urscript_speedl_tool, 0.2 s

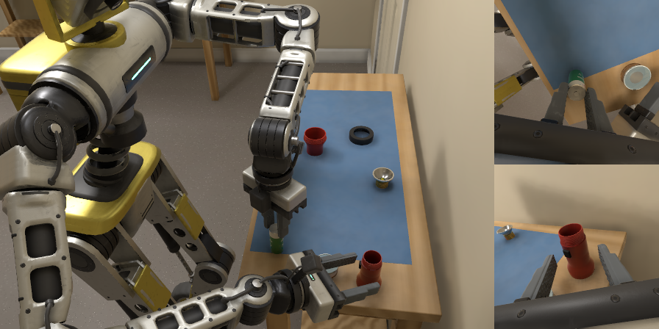R 141 682 479, 89 26 37, 38 0 -93, 60. L 0 655 575, 0 100 -1, 70 0 -72, 25. Base. Camera 725, -5 65 75, 100 8 0

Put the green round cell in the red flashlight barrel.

speedl(in_tool([-0.023, 0.000, 0.089, 0.00, 0.00, 0.00]), a=5) # right
rq_move(117) # right
speedl(in_tool([0.000, 0.000, 0.000, 0.00, 0.00, 0.00]), a=5) # left
rq_move(220) # left
set_base([0.000, 0.000, 0.00])
